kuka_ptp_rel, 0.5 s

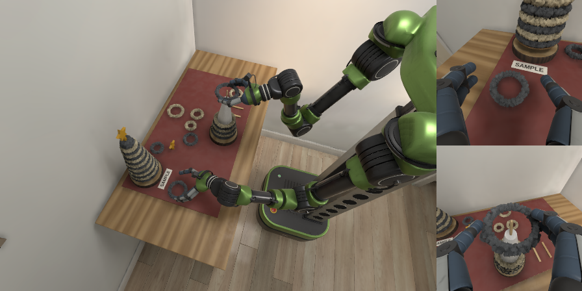R joints -37 27 131 -11 -92 107, 585 7 1147, 85 -28 -43, -27 -96 9, 84, tips 0 -51 145, 12 43 147, -12 57 146. L joints 19 8 107 46 -66 57, 683 353 897, 85 28 -44, 26 -96 -10, 104, tips 0 61 146, 12 -60 147, -12 -60 147. Torso joints 520. Base. Camera 461 610 1771, 12 -49 -86, -96 -29 3

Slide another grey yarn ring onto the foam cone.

R: PTP_REL {A1 0.01, A2 -13.16, A3 -4.51, A4 -0.64, A5 17.32, A6 3.42}
R: GRIP(69.8)
L: PTP_REL {A1 -0.02, A2 0.01, A3 -0.07, A4 0.01, A5 0.05, A6 -0.02}
L: GRIP(104.3)
